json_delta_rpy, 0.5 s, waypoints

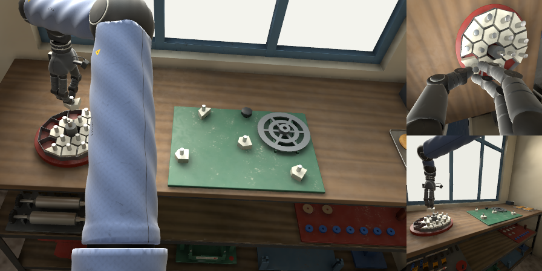R 876 159 130, -11 2 -99, -97 21 12, 0, tips 0 -13 176, 15 15 179, -15 5 176. Base. Camera -4 -320 986, 67 1 -74, 9 -99 7

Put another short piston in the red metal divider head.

{"arm": {"position": {"x": -14.1, "y": 52.9, "z": -32.3}, "rotation": {"roll": 0.4, "pitch": 0.3, "yaw": 9.2}, "thumb": {"thumb_x": 0.0, "thumb_y": 6.2, "thumb_z": -2.4}, "index": {"index_x": 0.0, "index_y": -9.1, "index_z": -3.1}, "middle": {"middle_x": 0.0, "middle_y": 0.4, "middle_z": 0.3}}, "base": {"forward": 0.0, "left": -0.1, "turn_left": 0.0}}
